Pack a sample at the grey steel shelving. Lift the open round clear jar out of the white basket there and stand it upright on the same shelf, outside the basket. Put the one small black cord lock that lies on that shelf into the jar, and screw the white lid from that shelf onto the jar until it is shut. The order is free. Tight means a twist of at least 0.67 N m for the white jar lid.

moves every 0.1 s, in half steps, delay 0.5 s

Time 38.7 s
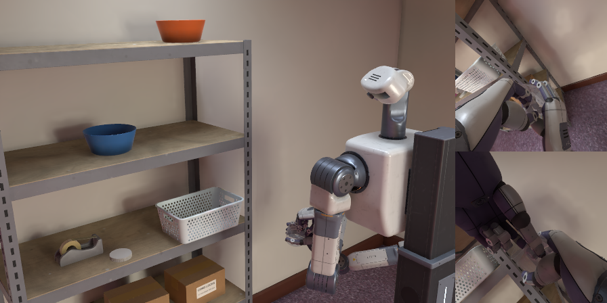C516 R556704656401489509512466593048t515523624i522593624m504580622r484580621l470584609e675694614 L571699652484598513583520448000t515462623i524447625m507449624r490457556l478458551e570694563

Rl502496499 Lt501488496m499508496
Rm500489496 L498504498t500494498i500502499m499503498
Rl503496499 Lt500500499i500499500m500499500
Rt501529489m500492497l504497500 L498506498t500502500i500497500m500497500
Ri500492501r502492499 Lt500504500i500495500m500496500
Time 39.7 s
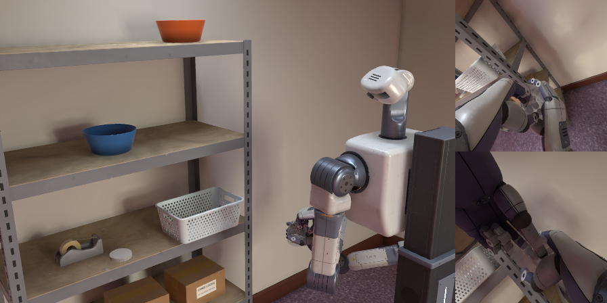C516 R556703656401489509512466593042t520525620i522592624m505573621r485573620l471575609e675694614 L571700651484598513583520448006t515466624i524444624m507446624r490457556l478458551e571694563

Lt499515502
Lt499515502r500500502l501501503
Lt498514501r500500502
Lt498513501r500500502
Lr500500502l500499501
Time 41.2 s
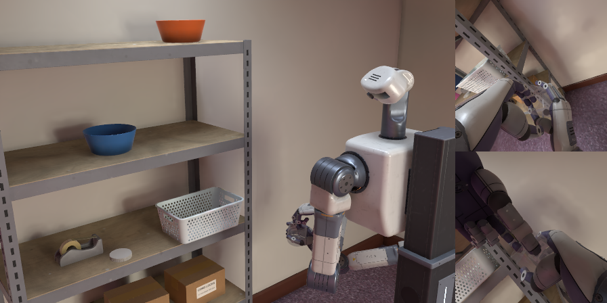C516 R556703656401489509512466593042t520525620i522592623m505573621r486573620l471575609e675694614 L571690648484598513583520448041t514486625i524430625m507430625r490459565l479461559e572694565

L496482494t500509500i500490500m500490500e491498510
L489470487502500500500t500521500i500478500m500478500e492498508
L459482478510502505500t500525501i500473500m500473500e492504460
L428514468518502507500t500520500e471508406
L408538463522502509500e437500374
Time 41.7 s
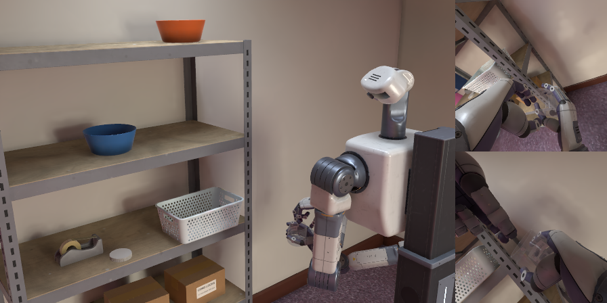C516 R556703656401489509512466593042t520525620i522592623m505573621r486573620l471575609e675694614 L571687647484598513583520448032t515477624i524430625m507430625r490459565l479461559e572694566

L404548465524502509500e415486369
L404548465522500509500e415472373
L402544463520498507500e422464384
L400534456516494505500e431456398
L400526452510492503500e441454415
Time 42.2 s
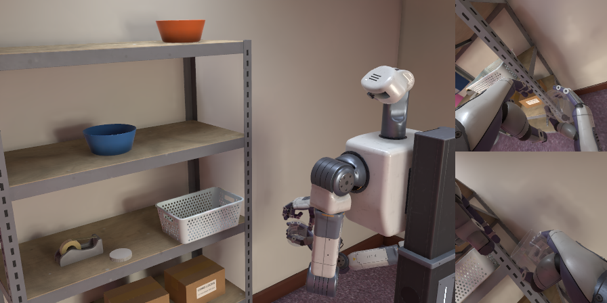C516 R556703656401489509512466593042t520525620i522592623m505573621r486573620l471575609e675694614 L558686641481596522582528450088t515504625i524401625m507401625r490459565l479461559e565695553

L401514450506488500500e448454431
L401506446502484498500e453456441
L401500444498482496500e457456450
L403498445496482496500e458454454
L401496442496482496500e460452458
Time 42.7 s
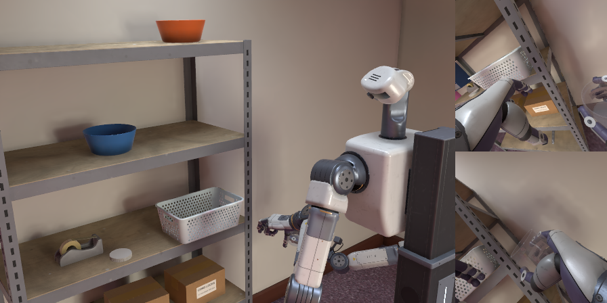C516 R556703656401489509512466593042t520525620i522592623m505573621r486573620l471575609e675694614 L534696632475590535581539457089t515506624i524401625m507401625r490459565l479461559e547685525

L403496443496480496500e464452458
L403496443496480496500e468452462
L403496445496482496500e470452466
L401496442496482496500e472454468
L403496445496482496500e475458473
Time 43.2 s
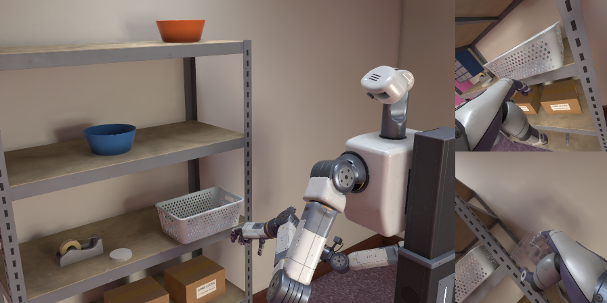C516 R556703656401489509512466593042t520525620i522592623m505573621r486573620l471575609e675694614 L509697618474591531588536468089t515506624i524401625m507401625r490459565l479461559e535674512

L403492449496482494500e475460483
L402488455496482494500e472464490
L402484463494482494500e468470502
L402482469494482492500e461472512
L403476477495482490500e455472522
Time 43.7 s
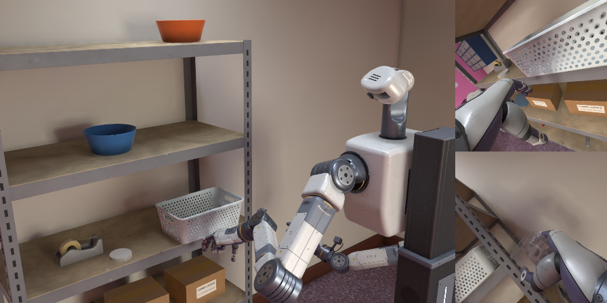C516 R556703656401489509512466593042t520525620i522592623m505573621r486573620l471575609e675695614 L484696604473593525593531482089t515506624i524401625m507401625r490459565l479461559e528662504

L407474485493482490500e450472529
L406470491493484490500
L408470493493484490500
L410470495493484488500
L410468495493484488500
